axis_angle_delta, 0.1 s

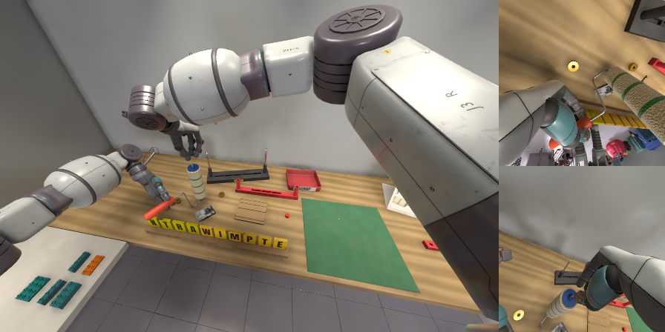R 763 150 1089, 3 2 -100, 86 -52 2, 9, tips 21 43 153, 30 72 154, 6 73 154. L 682 258 926, -75 -66 -6, -5 -3 100, 21, tips 22 -36 153, 29 -77 154, 7 -78 154. Base. Camera 203 -11 1451, 78 -10 -62, -13 -99 0

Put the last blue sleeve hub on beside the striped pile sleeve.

right position: 0.0 0.0 0.0; gripper: 1.1; thumb: 0.0 -0.3 0.1; index: 0.0 0.5 0.1; middle: 0.0 -0.2 -0.2
left position: 0.0 0.0 0.0; rotation: 0.58 0.82 0.01 0.2; gripper: 0.6; thumb: 0.6 -3.3 -1.2; index: 0.0 2.1 -0.8; middle: 0.0 1.1 -0.4
base: 0.0 0.0 0.0
